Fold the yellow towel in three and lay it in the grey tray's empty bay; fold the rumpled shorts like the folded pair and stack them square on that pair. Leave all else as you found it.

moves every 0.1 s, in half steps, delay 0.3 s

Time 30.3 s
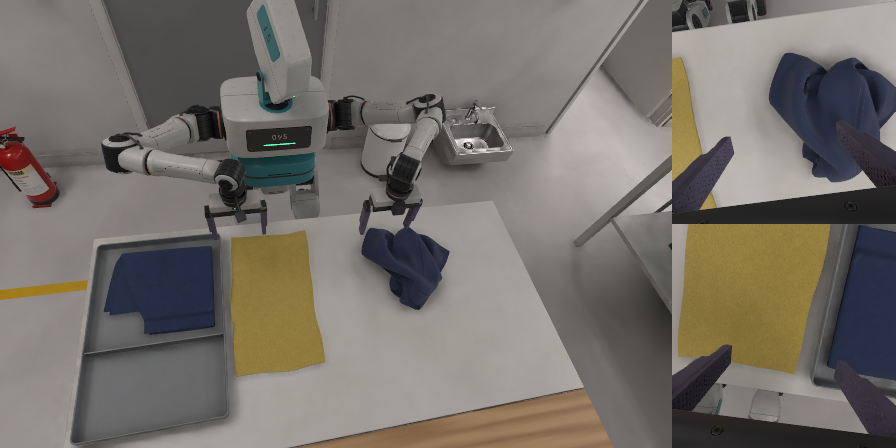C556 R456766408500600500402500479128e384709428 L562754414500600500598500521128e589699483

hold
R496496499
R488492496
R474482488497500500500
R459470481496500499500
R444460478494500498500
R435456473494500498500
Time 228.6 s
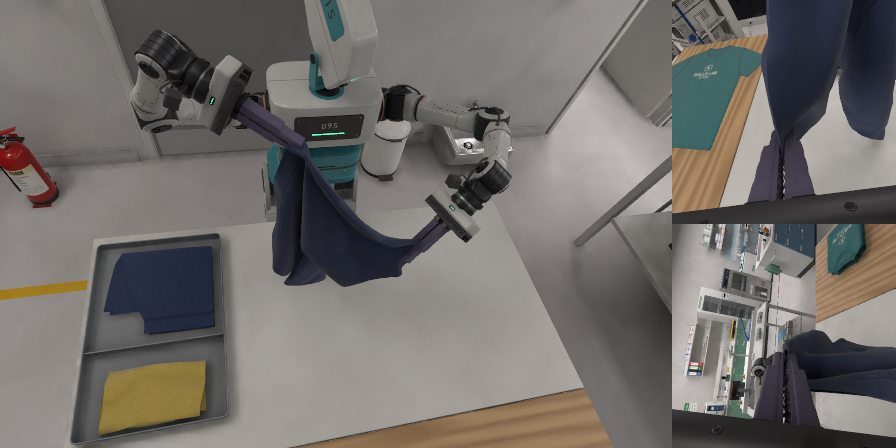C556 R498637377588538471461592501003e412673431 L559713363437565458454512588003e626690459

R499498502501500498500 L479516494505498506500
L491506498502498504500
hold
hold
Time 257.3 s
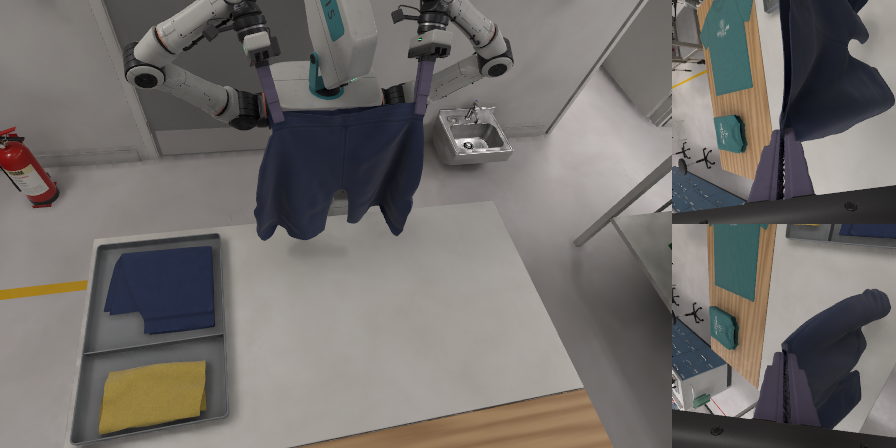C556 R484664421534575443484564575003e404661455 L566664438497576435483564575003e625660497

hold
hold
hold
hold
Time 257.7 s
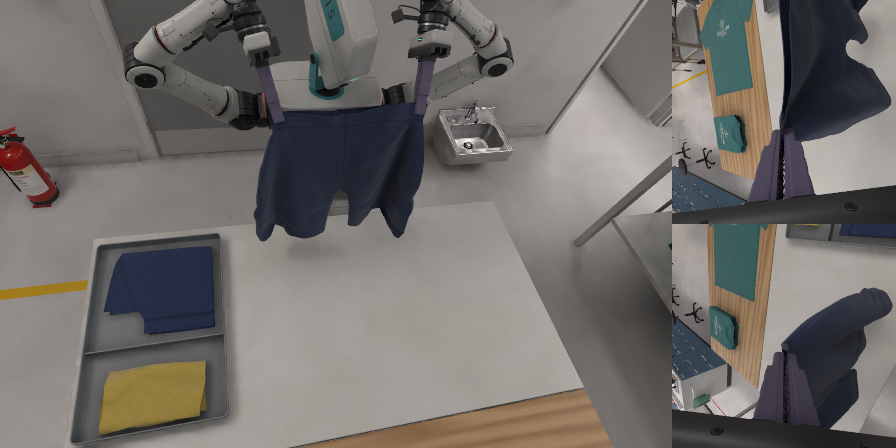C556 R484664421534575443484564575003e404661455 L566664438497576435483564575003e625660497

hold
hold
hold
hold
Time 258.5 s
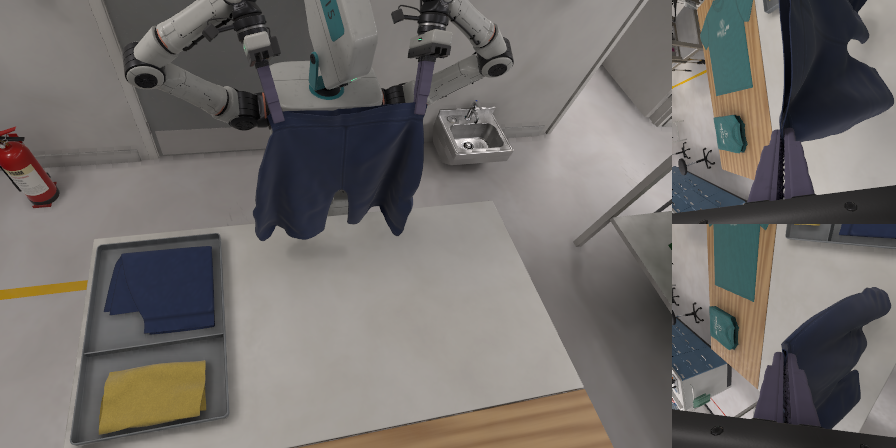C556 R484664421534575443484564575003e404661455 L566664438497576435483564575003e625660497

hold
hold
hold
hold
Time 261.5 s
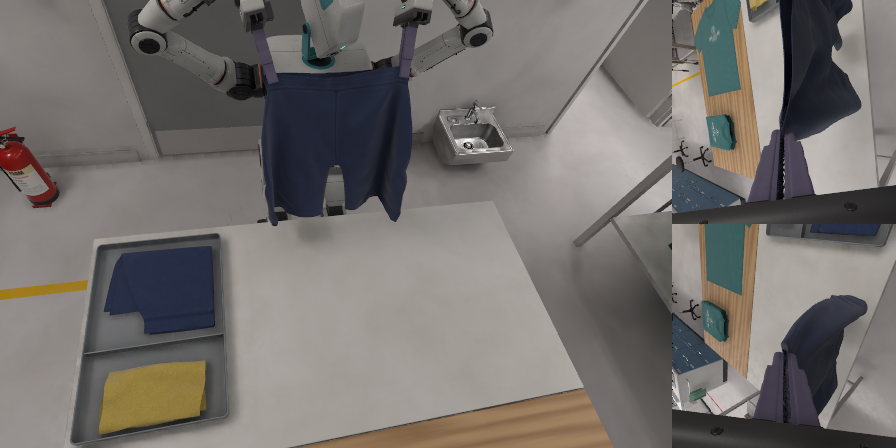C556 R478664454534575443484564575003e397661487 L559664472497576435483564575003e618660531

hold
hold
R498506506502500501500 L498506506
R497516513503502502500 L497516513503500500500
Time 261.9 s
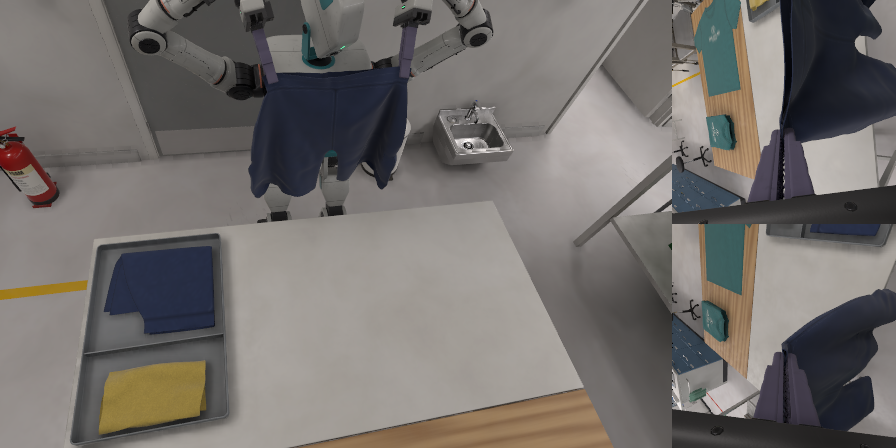C556 R478664454534575443484564575003e397661487 L559664472497576435483564575003e618660531

R496532525505502504500 L496530525506500499500
R492546534508504506500e494512488 L496546532510500500500
R491560536510504507500 L493558535512500501500
R493568532512504507500 L493568532513500500500
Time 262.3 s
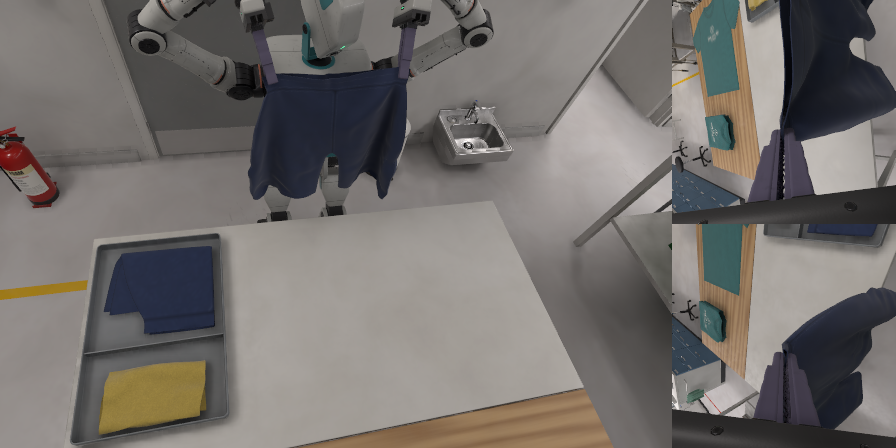C556 R478667456533576444483563576003e396662488 L559667474497577436483563576003e619661532

R495572524514504508500 L496572522513500500500
R496574515515504507500 L497574513514500501500e517520501
R498578506515502504500 L500576507516500502500e517522501
R499576502515500504500 L499576504515500504500e518524496
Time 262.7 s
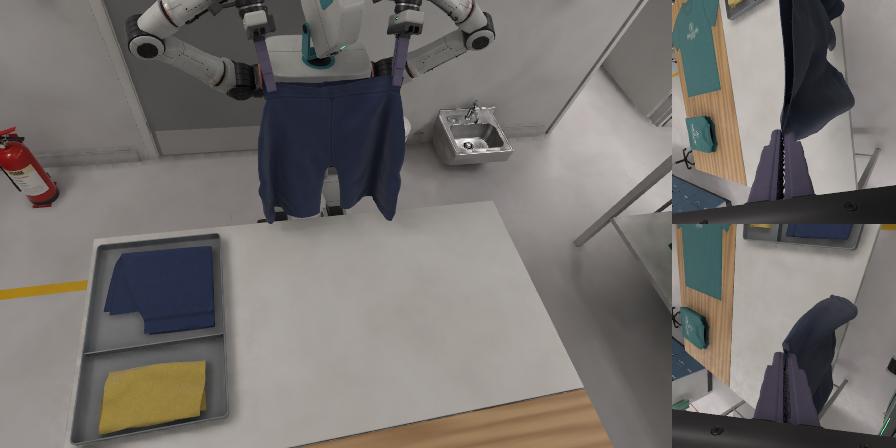C556 R476680463527581449483557581003e395665485 L558681480498581442483557580003e623664533

R499570502515500504500 L500568500513500503500e516522492
R500560500513500503500 L501560498513500503500
R501542498 L501544498
R501526498504500501500 L498526499504502501500
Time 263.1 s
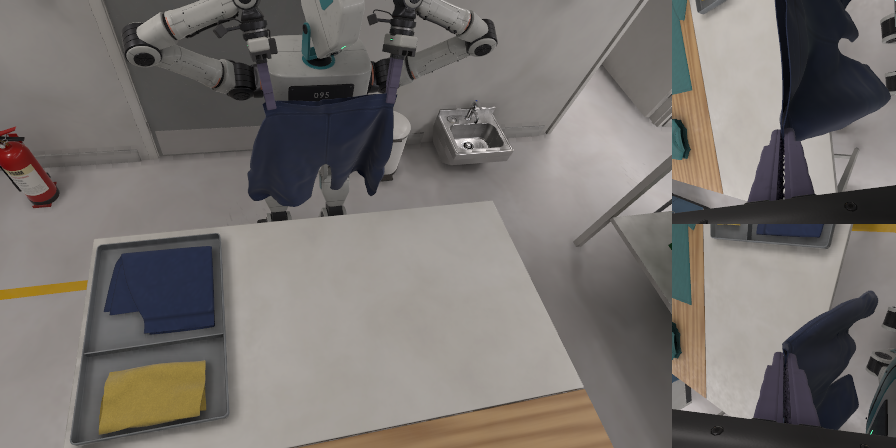C556 R476697464523587457482547586003e392669482 L557697482497587451481548586003e626669532

L500510500
L502502501502500501500
hold
hold
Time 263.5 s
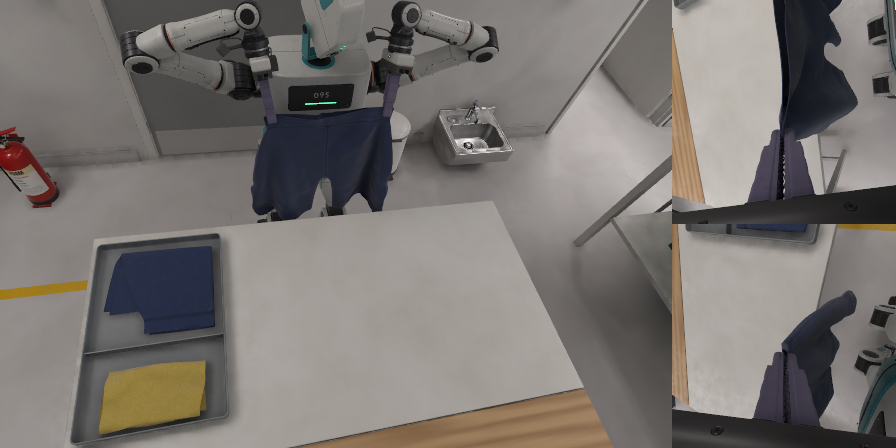C556 R476705464522590462481542589003e391672481 L557706481495590456481543589003e628672531

hold
hold
R500500500
hold
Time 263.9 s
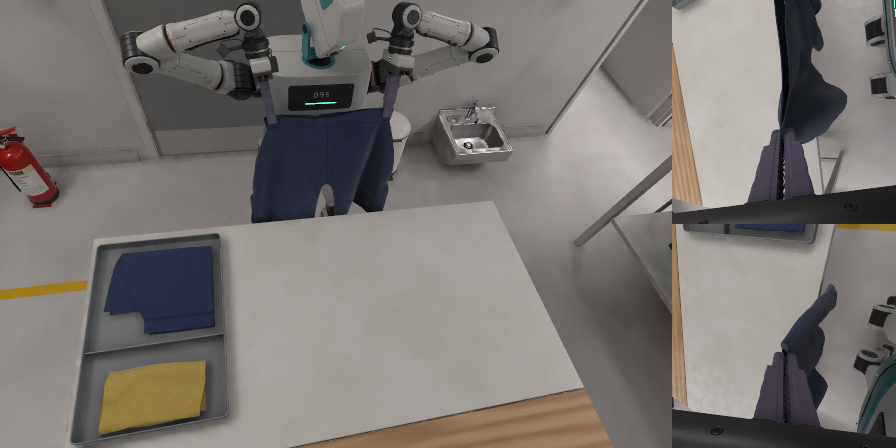C556 R476705464522590462481542589003e391672481 L558706481495590456481542589003e628672531

hold
hold
hold
B503500500
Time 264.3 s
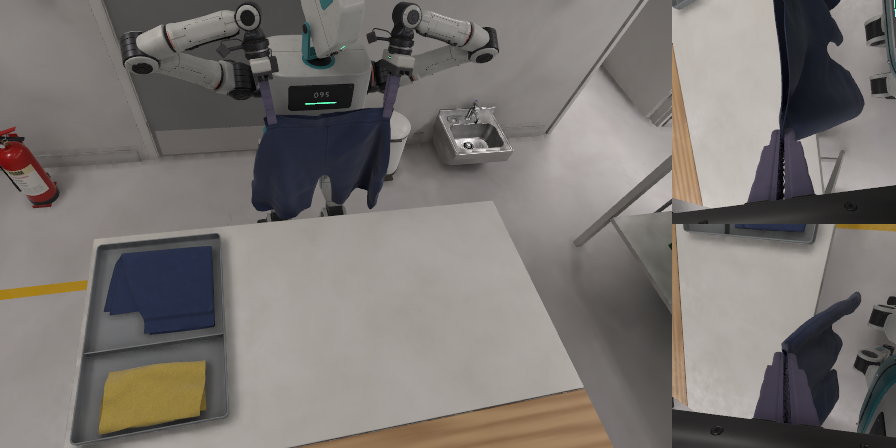C556 R476705464522590462481542589003e391672481 L558706481495590456481542589003e628672531

B512500500
B526500500
B539500500
B550500500
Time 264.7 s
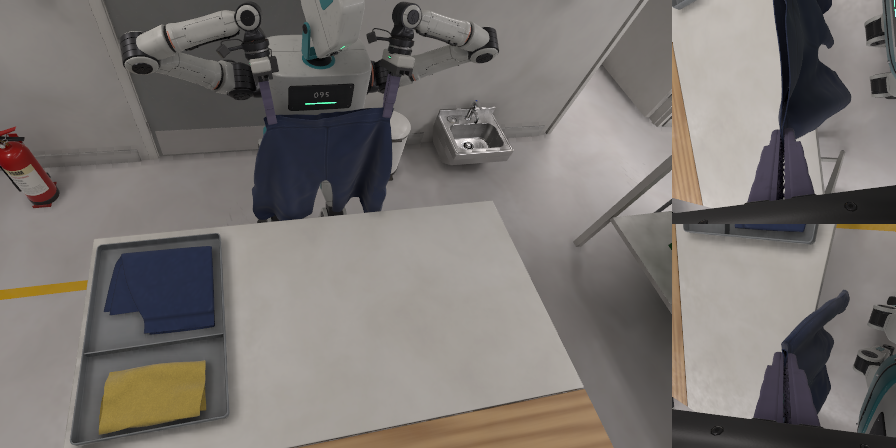C556 R476705463522590462481542589003e392672479 L558705481495590456481542589003e628672529

B557500500
B560500500
B560500500
B556500500
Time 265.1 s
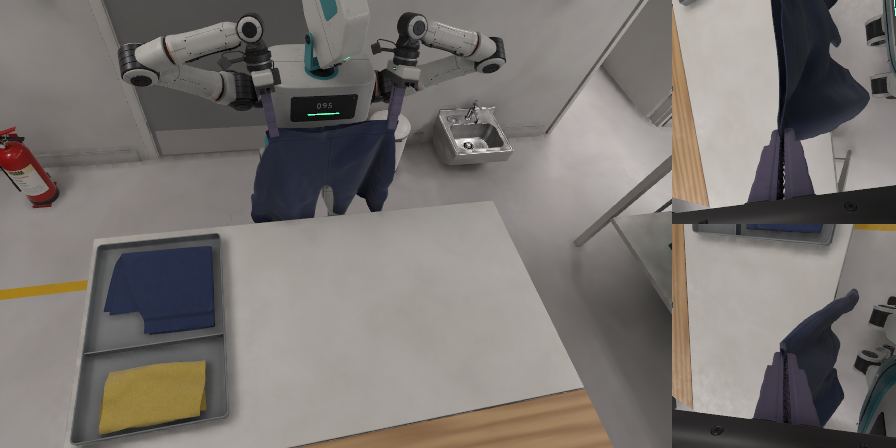C556 R480705446522590462481542589003e396672459 L561706463495590456481542589003e633672509

B548500500
B537500500
B524500500
B510500500
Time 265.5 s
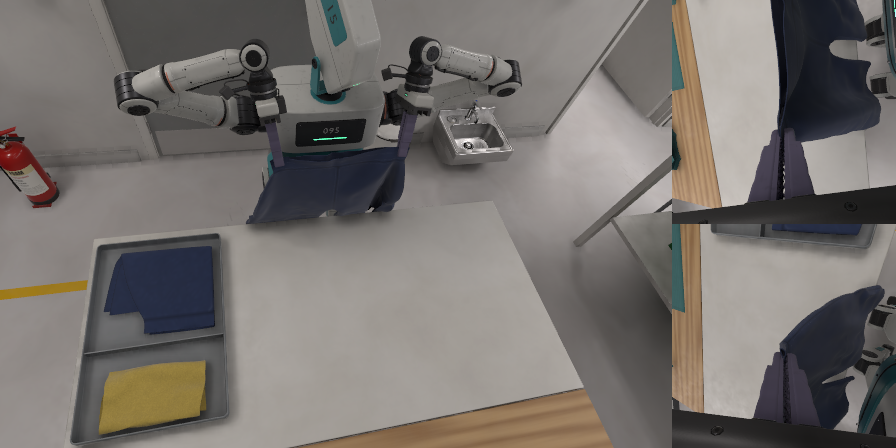C556 R485705420522590462481542589003e401672435 L567706437495590456481542589003e638672485

hold
hold
B501500500
hold
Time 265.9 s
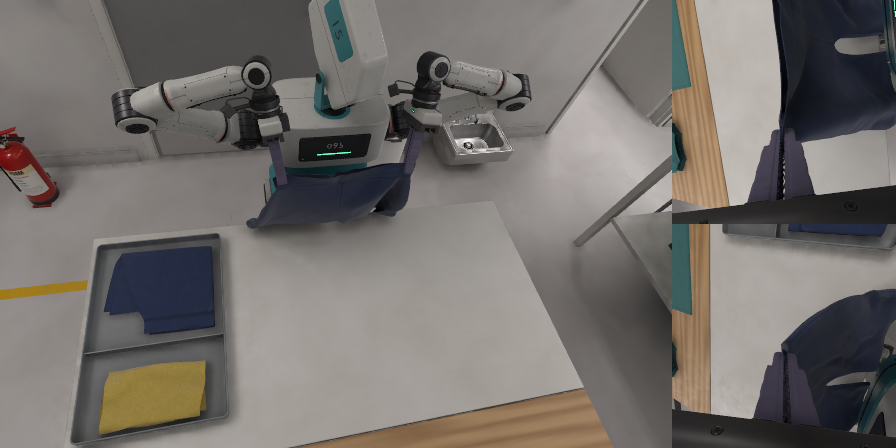C556 R487705411522590462481542589003e402672429 L569706429495590457481542589003e639672479

hold
hold
hold
R500502493502500501500 L500502493
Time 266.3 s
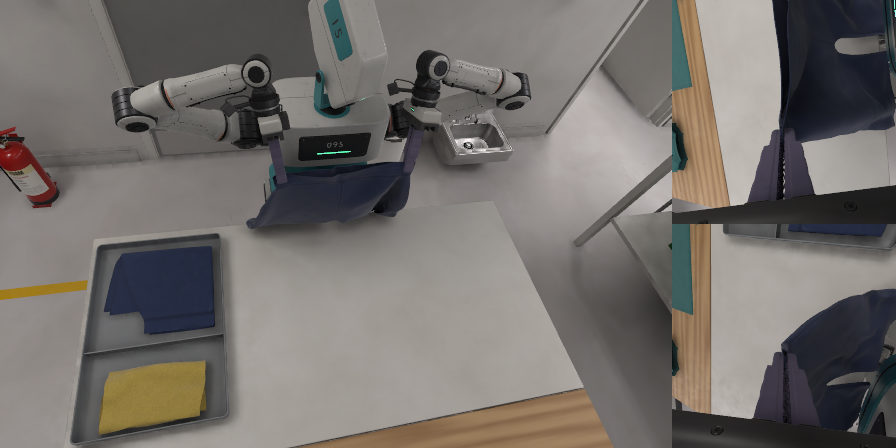C556 R487705411522590462481542589003e402672428 L569706429495590456481542589003e639672479

R503506482503500500500 L503508482503500500500
R507512470504500501500 L507514470504500501500
R509518459506500502500 L509518459506500502500
R512524448509500502500 L510522447508500503500
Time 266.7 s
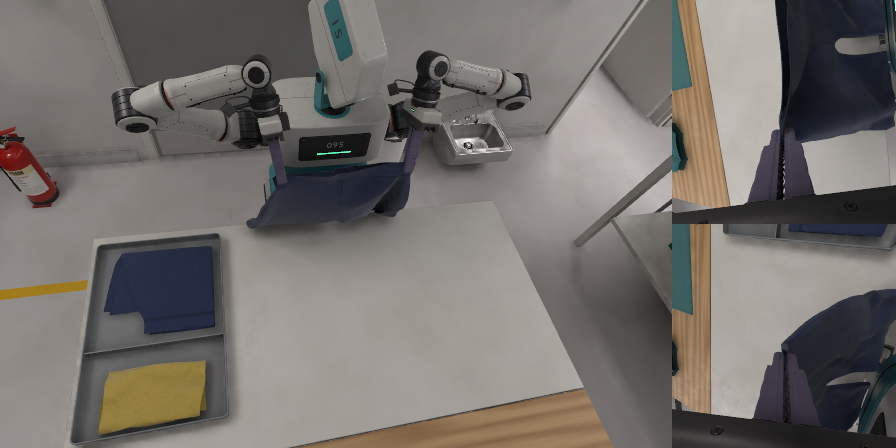C556 R487706411522590463481541589003e403672427 L569706428495590456481542589003e639672477

R512530441509500502500 L512528441509500502500
R510532440507500500500 L512532441509500502500
R511534443507500500500e510512477 L512534444509500502500e498510473
R511536446509500502500e511510478 L511534446507500500500e497510475
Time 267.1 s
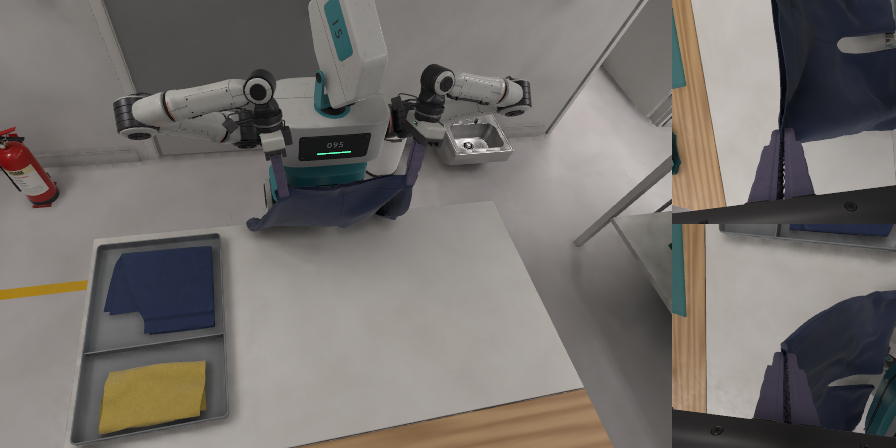C556 R489710401521592468481536591003e405675421 L571711418494592462480537591003e639675471

R510536447509500502500 L511536446506500502500e498512473
R512538448507500500500 L510538447508500503500
R510542450506500502500 L510542450509500502500
R510544450506500502500 L510544450507500500500
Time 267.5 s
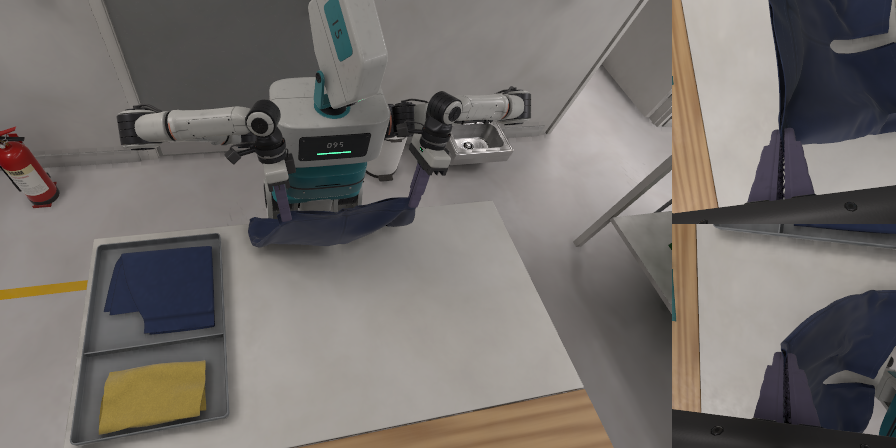C556 R491717390520594474480530593003e407677417 L573717408493594467480531593003e639677466

R509546452509500502500 L511546453506500502500
R509548452509500502500 L510548454508500503500
R510550454507500500500 L510550454509500502500
R508550456507500500500 L510552454507500500500
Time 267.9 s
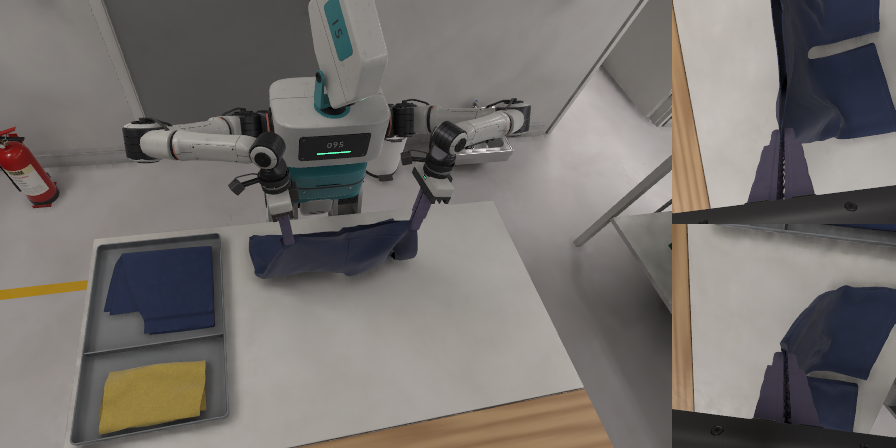C556 R494728377518596480479524595003e412681410 L576728395492596474480524595003e638681458

R508550456507500500500 L508552456506500502500e489514472
R510552457506500502500 L509550459506500502500
R509552459506500502500 L510550457506500502500
R509552459506500502500e523516480 L509552459507500500500
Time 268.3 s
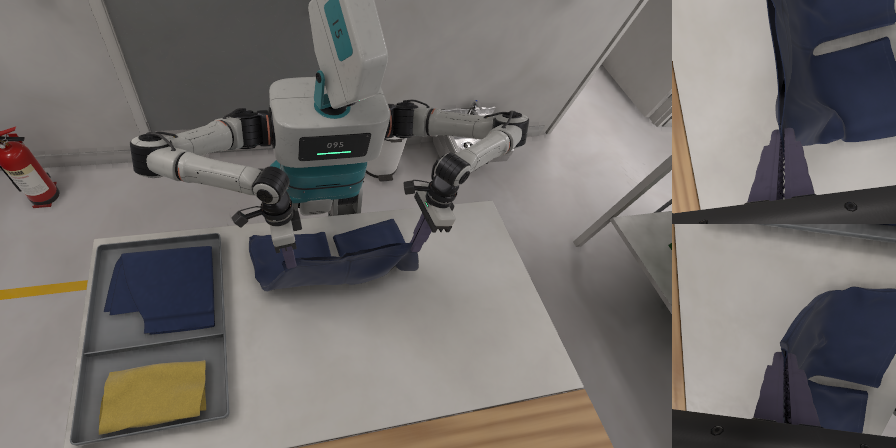C556 R496739367518598487479517596003e416686404 L578739385490598480480517596003e636685451

R509552459507500500500e526516479 L509554459506500502500
R508554460507500500500 L508554460506500502500
R508554460506500502500 L509554462506500502500
R507550465504502501500 L508550466504500501500
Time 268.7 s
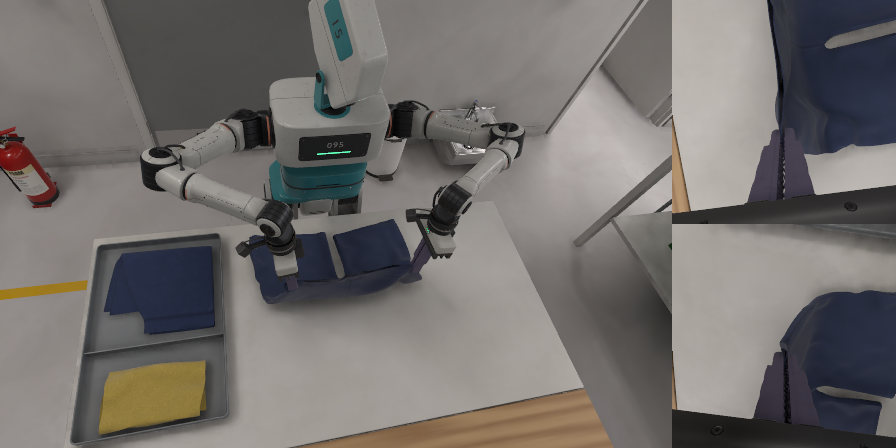C556 R498750358516598492479512597003e422690399 L580750376489598486479512597003e633690444

R506544472504502501500 L506542472504500501500
R505530481 L503530480
R501518488 L501518488502500501500
R501506496500500500500 L501508496
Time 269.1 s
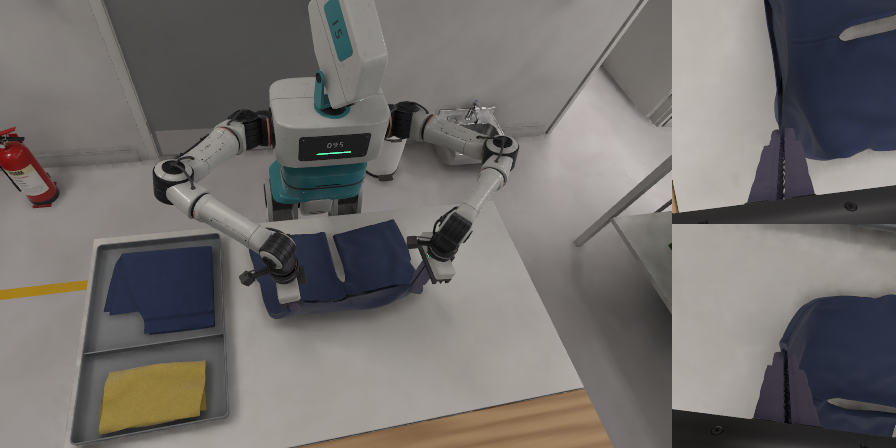C556 R500762350515599497479506598003e428695394 L582762368488599490479507598003e629695437

hold
R500500500
R500500500
hold
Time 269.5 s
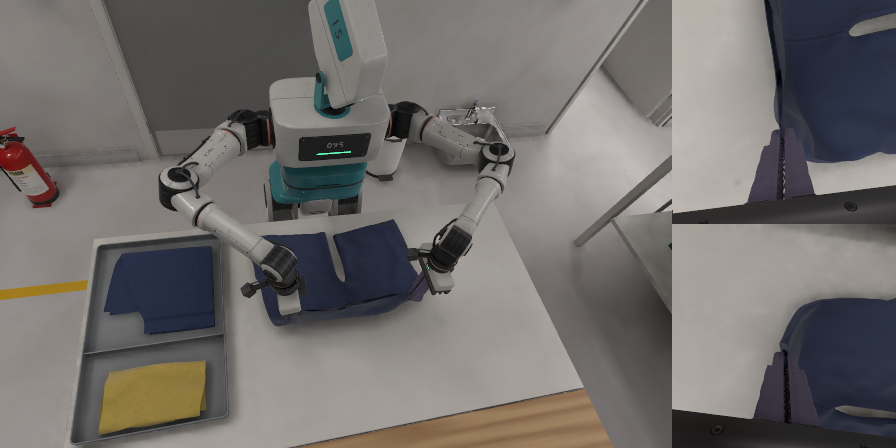C556 R500765348515599497479506598003e429696394 L582766365487599491479506598003e629696436

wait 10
R501504496 L501502496501500498500
R502508491 L502506491
R503516482500500503500 L503516482500500497500
R505524474 L507524475500500497500
R507530468498500503500 L509528469500500497500
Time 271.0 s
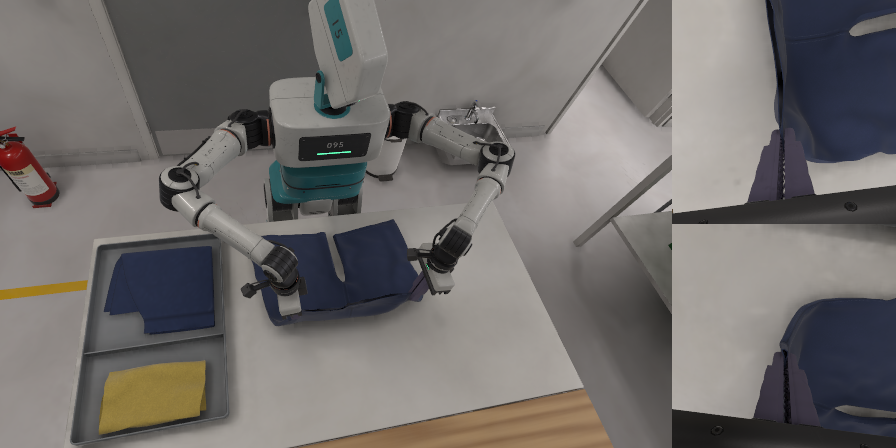C556 R501766347515599497479506598003e430697393 L582766365488599492479506598003e628697435

R505534464498500503500 L508532466500500497500
R505534464498500503500 L508534463499500494500
R507536465498500503500 L508534463
R507536465496500505500 L507536465498498496500
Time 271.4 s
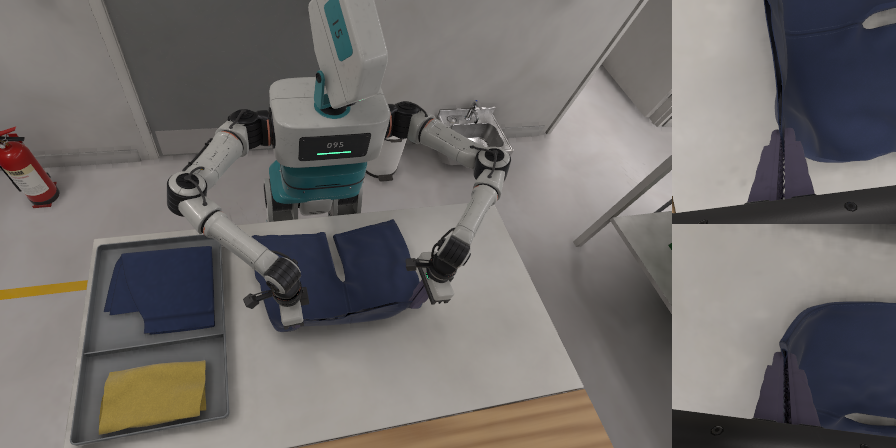C556 R502771341513599497479506598003e436700391 L584771359490599492479506598003e624700431

R507538465 L508536466498498496500
R507538465498500503500 L508536466498500496500
R505538466498500503500 L508538466500500497500
R505538466496500505500 L508540466498500496500
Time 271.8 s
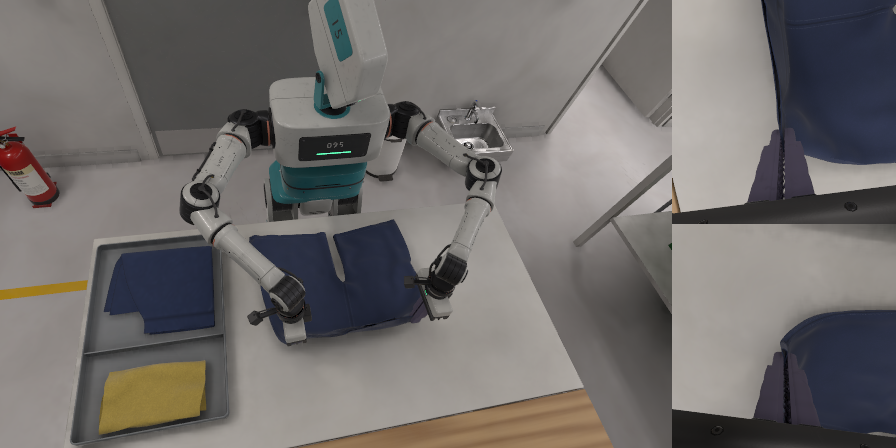C556 R503779334510599496479506598003e444705388 L585779351493599492479507597003e618704425

R505540466 L507540468498500496500
R506542469496500502500 L507542470498500496500
R506540472496500502500 L506542472498500496500
R505538476496500502500 L505538476498500496500
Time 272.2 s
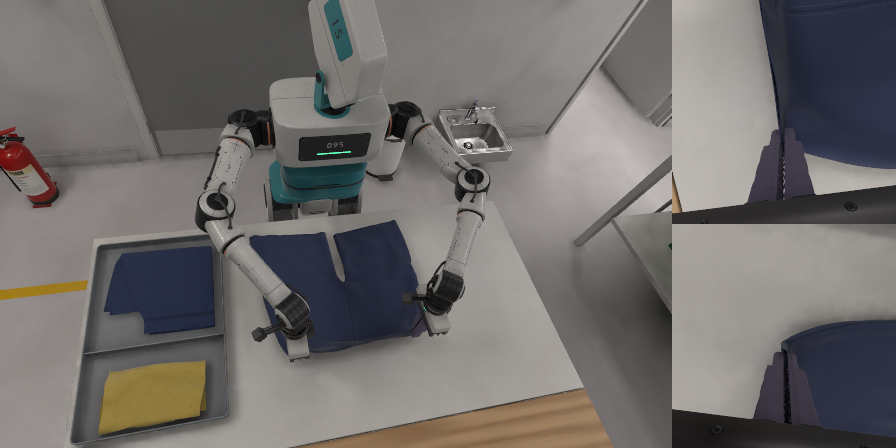C556 R505788326507600494479507597003e453711387 L587788344496600491479508597003e611710420

R505534481496500502500 L505532481
R501524486 L504522485498500499500
R500514490 L500514490498500499500
L501506496
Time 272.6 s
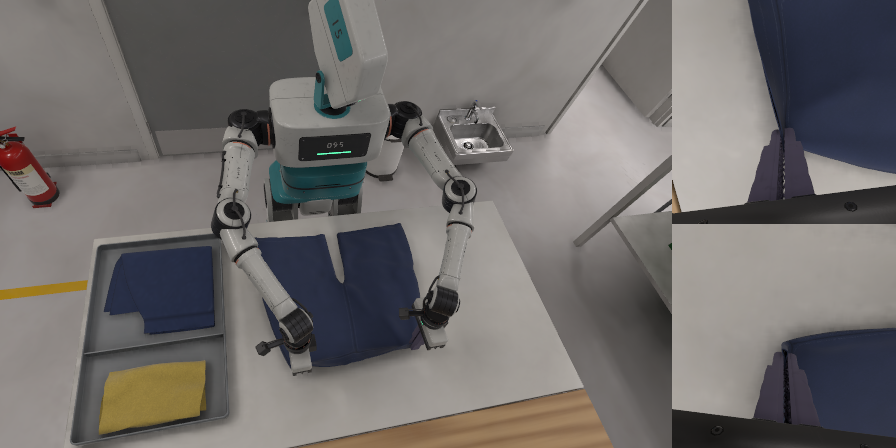C556 R506796321506600492479509597003e460716387 L589796338498600490479509597003e604716417

R501504498 L500504500
hold
hold
hold
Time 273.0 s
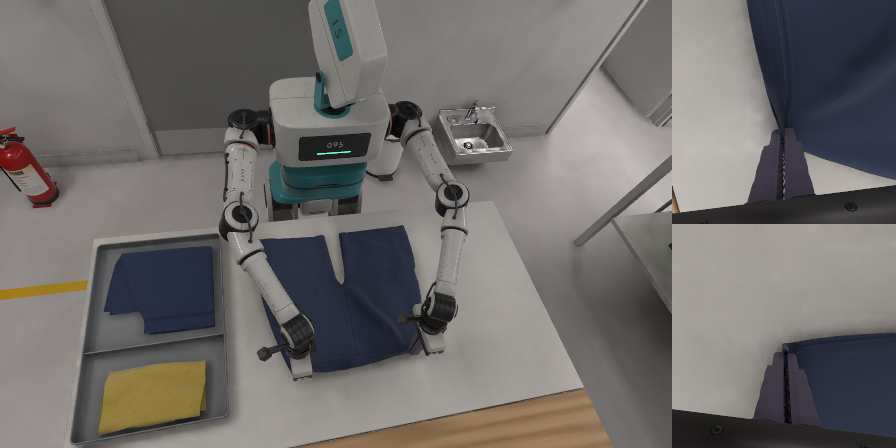C556 R506799319506599491479510597003e462718387 L589799337499599490479510597003e602717416

R500504500500500500517 L500502500500500500517
R500502500500500500533 L500500500500500500533
R501502498 L500500497
R501500496 L501498496
R501498496 L499496494
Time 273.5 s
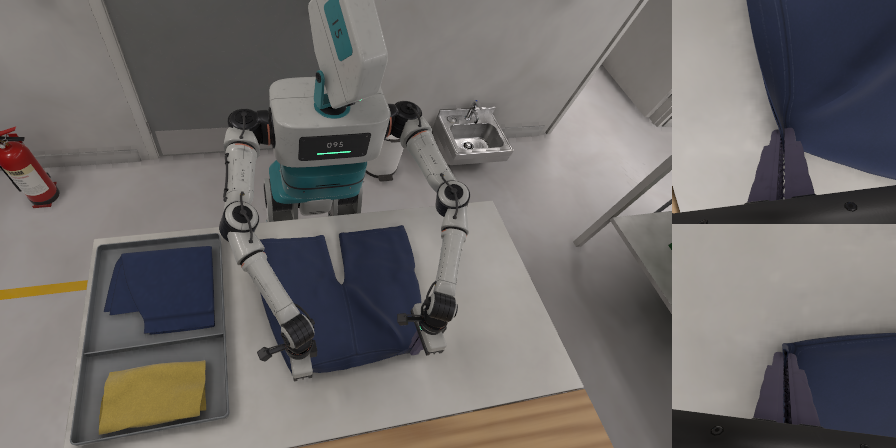C556 R506799319505599491479510597003e462718387 L589799337499599489479510597003e603717416

R501494496 L501494496
L501496496
R501498498
R501498498 L500498497
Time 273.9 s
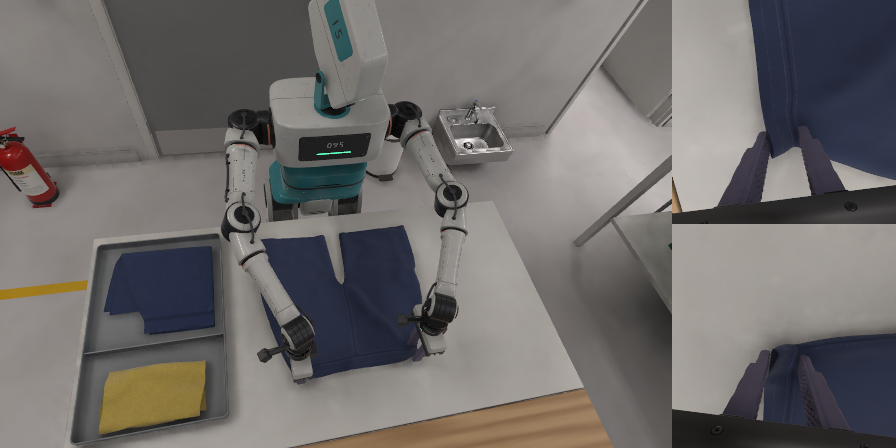C556 R506798318506599491479510597036e464718387 L589798336499599490479510597036e601717416

R501490498 L500492497
R500458500 L500460500
R499428502500500500508 L500428503500498500508
R498430503499492502500 L497424510500490500500
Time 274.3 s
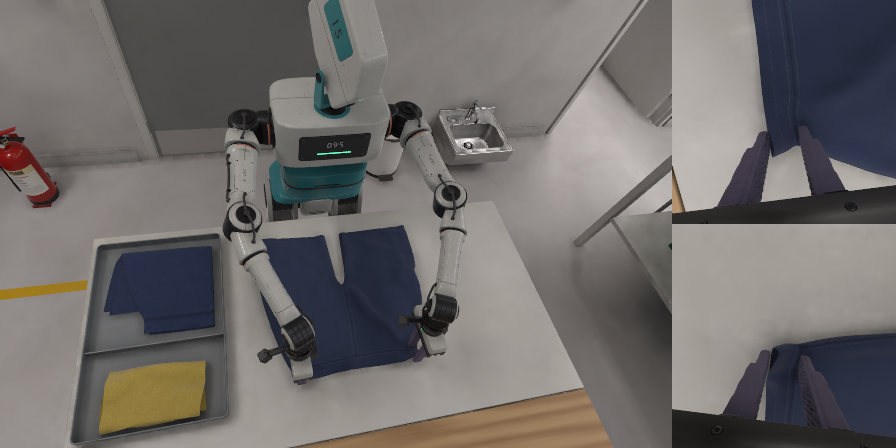C556 R506798318506599491479510597036e464718387 L589797335499599489479510597036e600717416

R494450505499482504500 L491440518502480501500
R488468503498476506500 L480454530503472502500e522454511
R483478502498472506500 L467462543504466501500e524452518
R479482504498470509500 L456466557504466501500e528460519
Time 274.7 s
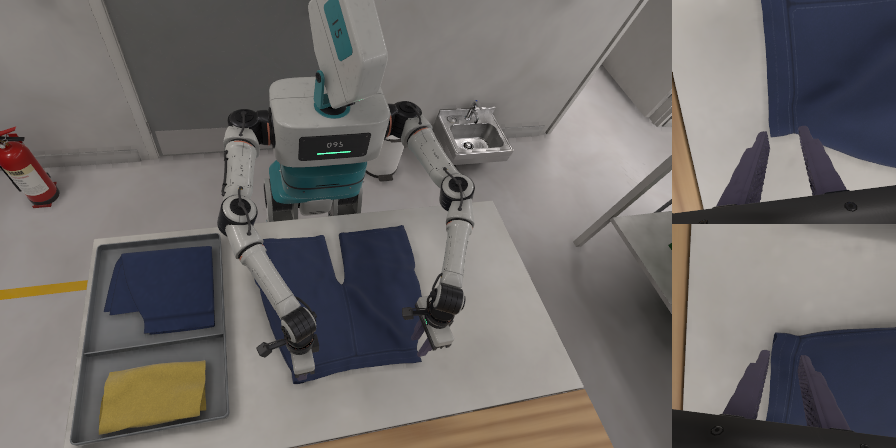C556 R506784318505599491472510596037e461710387 L588783337500599489472510595044e604709417

R478484503498470509500 L450470565503466502500
R479486501500472507500 L447474570503464502500
R476488502500472507500 L445480572503464502500
R477486500498472506500 L448486571506466502500
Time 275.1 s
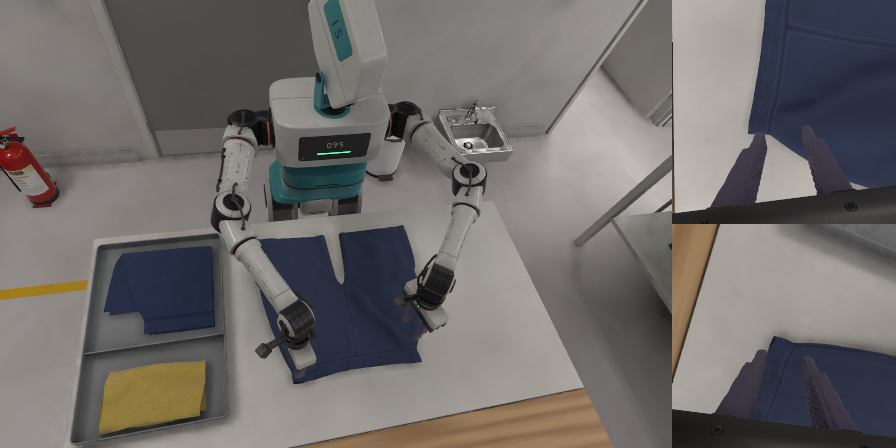C556 R502780319501599490452510587044e457707387 L579775349501600492449508586044e611699422

R479484501498472506500 L454490570506466502500
R482484501498472509500 L456492567505466504500
R482484501498472509500 L457492566503466502500
R483484499498472506500e485482503 L458494568503468502500
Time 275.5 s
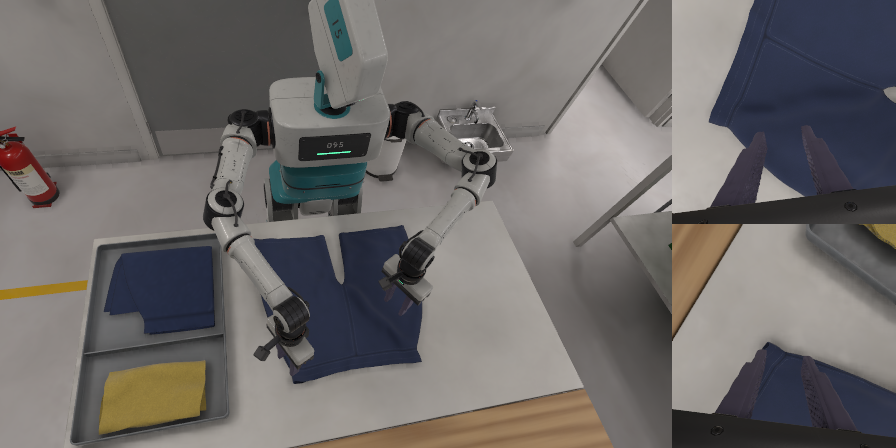C556 R497777319499599488434508574044e453705387 L568772364502600495428505569044e614693425

R480486500498472506500 L455496572503468502500
R482486501500472507500 L454496573506466502500e494474508
R483486499500474507500 L455496572506468502500
R484488501498476506500 L462498567503470502500
